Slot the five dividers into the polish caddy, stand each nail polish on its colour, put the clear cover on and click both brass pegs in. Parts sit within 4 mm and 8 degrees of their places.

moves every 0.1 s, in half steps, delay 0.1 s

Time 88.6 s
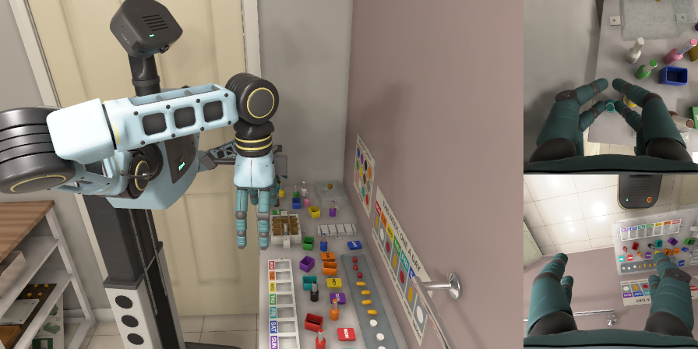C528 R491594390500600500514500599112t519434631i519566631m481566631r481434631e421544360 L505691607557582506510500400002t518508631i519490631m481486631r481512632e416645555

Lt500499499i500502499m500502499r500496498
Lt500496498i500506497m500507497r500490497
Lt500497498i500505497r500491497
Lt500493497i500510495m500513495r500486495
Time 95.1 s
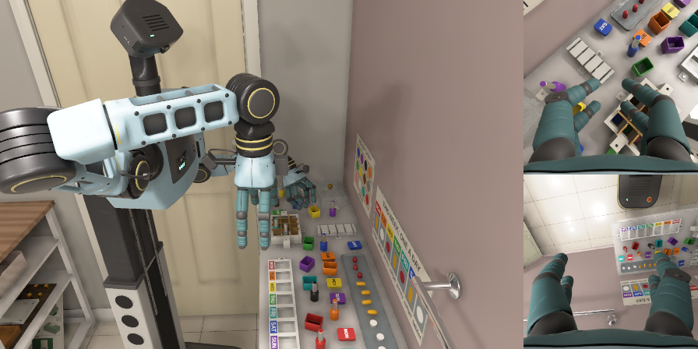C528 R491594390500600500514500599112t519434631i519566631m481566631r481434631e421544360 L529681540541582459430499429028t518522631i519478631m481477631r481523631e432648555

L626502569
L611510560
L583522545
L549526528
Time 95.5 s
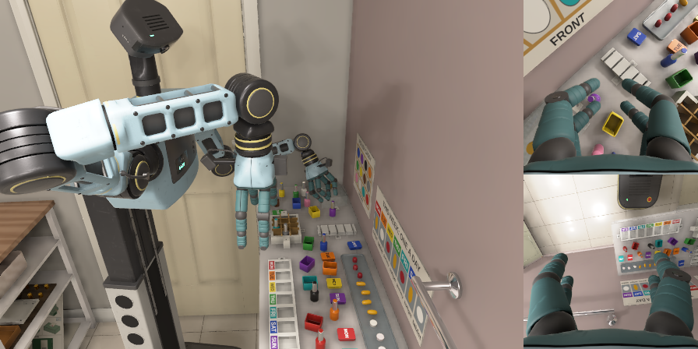C528 R491594390500600500514500599112t519434631i519566631m481566631r481434631e420545360 L552683551540582459430499429028t518522631i519478631m481477631r481523631e457643560

hold
L505508504
hold
hold
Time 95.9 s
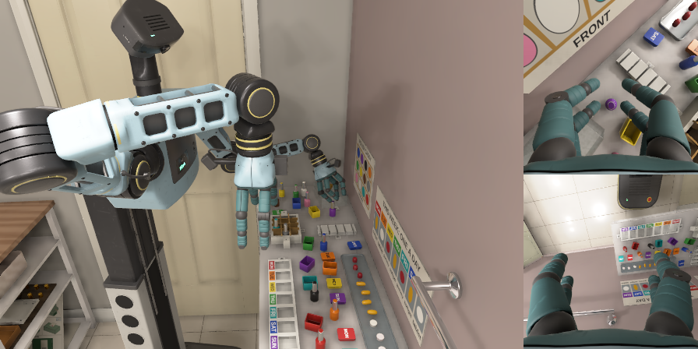C528 R491594390500600500514500599112t519434631i519566631m481566631r481434631e420545360 L557685554541582459430500428028t518522631i519478631m481477631r481523631e460642560

hold
hold
hold
L497510499t500494500i500506500m500505500r500495500
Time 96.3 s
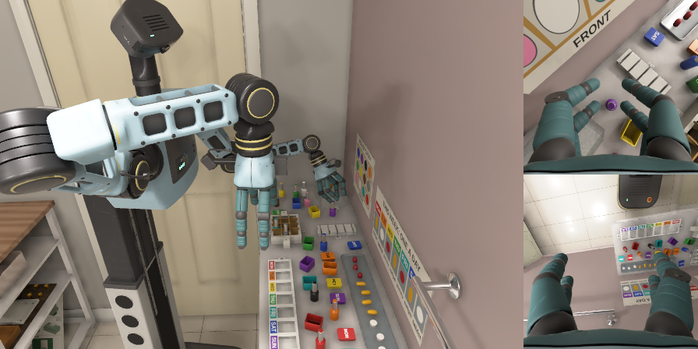C528 R491594390500600500514500599112t519434631i519566631m481566631r481434631e420545360 L557686554541582460430500428028t518522631i519478631m481477631r481523631e459642560

L497520499
L497528499t500494500
L499528498t500494500i500506500m500505500r500495500
L499520498t500494500i500506500m500505500r500495500
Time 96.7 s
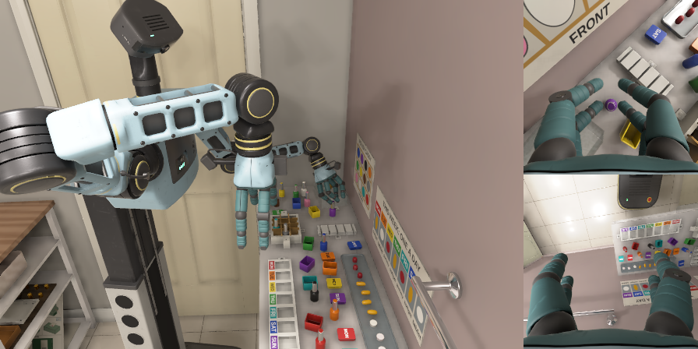C528 R491594390500600500514500599112t519434631i519566631m481566631r481434631e420545360 L557689554541582460430500428017t518516631i519483631m481482631r481518631e460642559

L497510499t500494500i500506500m500505500
Lt500494500i500506500m500505500r500495500
Lt500494500i500506500m500505500r500495500
Lt500495500i500506500m500500501r500498500
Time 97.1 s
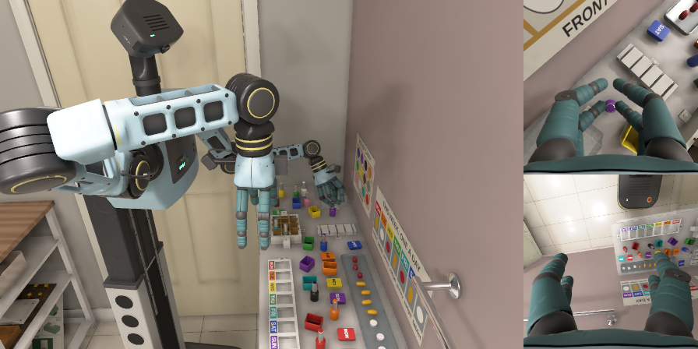C528 R491594390500600500514500599112t519434631i519566631m481566631r481434631e420545360 L557691554541582460430500428004t518510631i519489631m481486631r481514631e460642559

Lt500499499i500502499m500502499r500498499
Lt500496498i500506497m500508497r500493497
Lm500508497
Lt500493497i500510495m500512495r500488495
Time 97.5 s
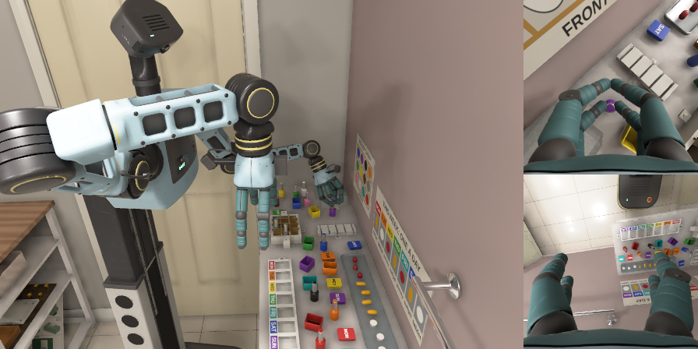C528 R491594390500600500514500599112t519434631i519566631m481566631r481434631e420545360 L557691554541582460430500428000t518506631i519493631m481487631r481512631e460642559

Lt500498499i500503498m500505498r500495498
hold
hold
L498482501
L498462501
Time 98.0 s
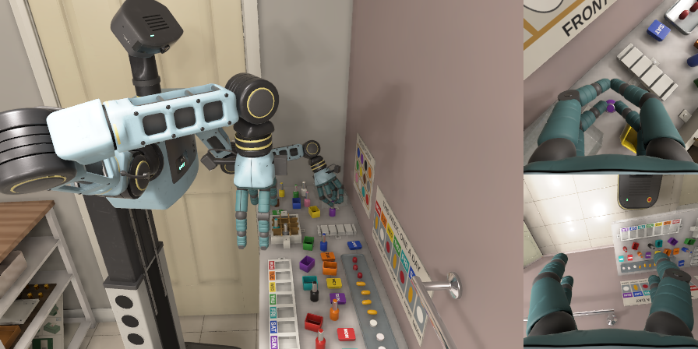C528 R491594390500600500514500599112t519434631i519566631m481566631r481434631e420545360 L557691554541582460430500428000t518506631i519493630m481488631r481512631e460642559

L497428499
L491408496
L459418481
L425446464
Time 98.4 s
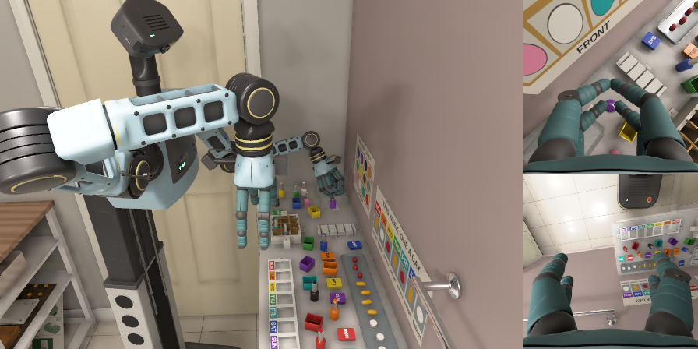C528 R491594390500600500514500599112t519434631i519566631m481566631r481434631e420544360 L555678553542582460430500428000t518506631i519493630m481488631r481512631e458642561

L398476451
L387492444
L383500441
L383504441
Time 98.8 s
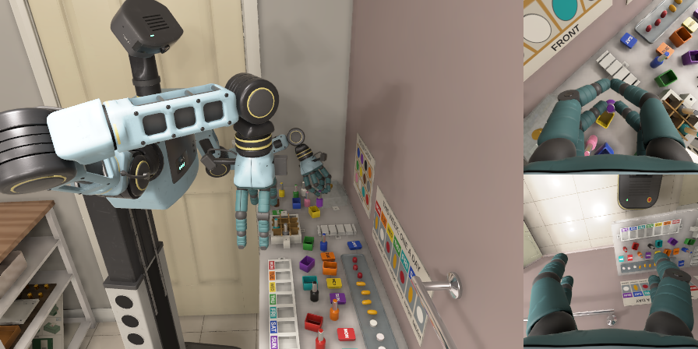C528 R491594390500600500514500599112t519434631i519566631m481566631r481434631e420545360 L541675546542582461431501428000t518506631i519493630m481488631r481512631e446646560

L384508443e389508466
L389512447
L412520458t500499499
L442526472
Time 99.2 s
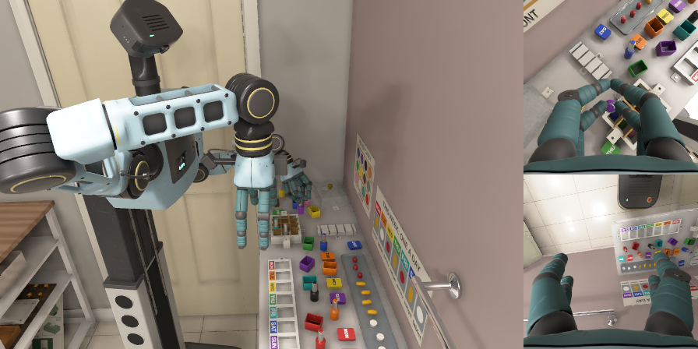C528 R491594390500600500514500599112t519434631i519566631m481566631r481434631e421544360 L522676537542582461431501428000t518506631i519493630m481488631r481512631e427647555

L470522486
L488514496t500498499
hold
hold
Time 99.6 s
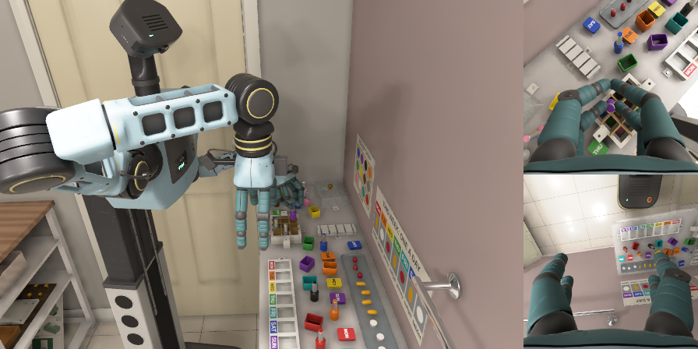C528 R491594390500600500514500599112t519434631i519566631m481566631r481434631e421544360 L517679534541582460430500428000t518506630i519493630m481488631r481512631e419647552

hold
hold
L497510499
L499522498
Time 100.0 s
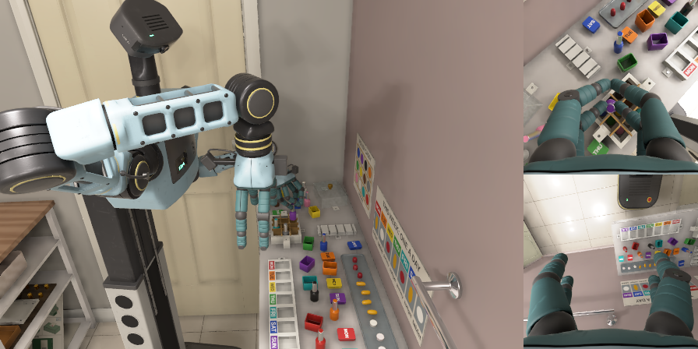C528 R491594390500600500514500599112t519434631i519566631m481566631r481434631e421544360 L517679534541582460430500428000t518506630i519493630m481488631r481512631e419647552

L501540497
L500552500
L498550501
L497538502
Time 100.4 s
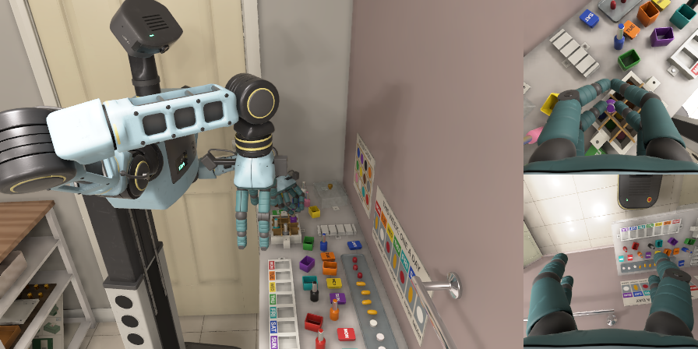C528 R491594390500600500514500599112t519434631i519566631m481566631r481434631e421544360 L517686534541582460430500428000t518506630i519493630m481488631r481512631e419647551

L498522501
L498510501
hold
hold
